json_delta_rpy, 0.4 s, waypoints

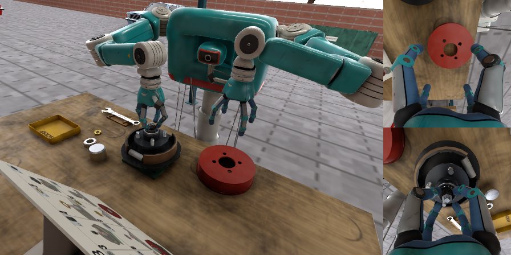R 426 -60 156, 0 0 -100, 8 -100 0, 34, tips 0 -24 123, 23 0 123, 0 23 123, -24 0 123. L 361 183 218, -1 0 -100, -78 -63 0, 112, tips 0 62 123, 62 0 124, 0 -63 123, -62 0 123. Base. Camera 872 271 488, -78 -33 -53, -44 89 9

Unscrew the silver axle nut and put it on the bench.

{"right": {"position": {"x": -0.4, "y": -0.4, "z": -4.4}, "rotation": {"roll": 0.1, "pitch": -0.1, "yaw": 0.1}, "grip": 0.02, "thumb": {"thumb_x": 0.0, "thumb_y": 17.8, "thumb_z": -5.7}, "index": {"index_x": -25.7, "index_y": 0.0, "index_z": -10.4}, "middle": {"middle_x": 0.0, "middle_y": -23.7, "middle_z": -9.5}, "ring": {"ring_x": 24.1, "ring_y": 0.0, "ring_z": -9.4}}, "left": {"position": {"x": -0.1, "y": 0.1, "z": 0.0}, "thumb": {"thumb_x": 0.0, "thumb_y": 0.8, "thumb_z": 0.2}, "index": {"index_x": 0.4, "index_y": 0.0, "index_z": -0.1}, "middle": {"middle_x": 0.0, "middle_y": -0.4, "middle_z": -0.1}, "ring": {"ring_x": -0.4, "ring_y": 0.0, "ring_z": -0.1}}, "base": {"forward": 0.1, "left": 0.0, "turn_left": 0.0}}
